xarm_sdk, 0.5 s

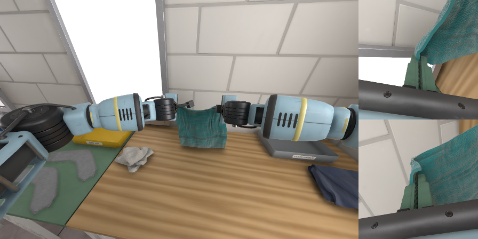R 711 -122 1144, 93 -1 -37, -37 0 -93, 3. L 709 111 1140, 93 0 -37, -37 0 -93, 3. Base. Head 8 32. Camera 167 13 1402, 84 12 -53, 14 -99 0
right.set_servo_cartesian([710.9, -121.8, 1144.4, -111.8, 0.0, -90.7])
right.set_gripper_position(22)
left.set_servo_cartesian([708.9, 111.3, 1140.5, -111.8, 0.2, -90.2])
left.set_gripper_position(20)
base.move(0.0, 0.0, 0.0)
head.move(8.1, 32.0)

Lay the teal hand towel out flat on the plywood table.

right.set_servo_cartesian([678.1, -121.0, 1140.5, -115.1, 0.1, -90.6])
right.set_gripper_position(7)
left.set_servo_cartesian([675.4, 111.1, 1137.0, -115.2, 0.3, -90.3])
left.set_gripper_position(0)
base.move(0.2, -0.1, 0.0)
head.move(8.2, 32.0)
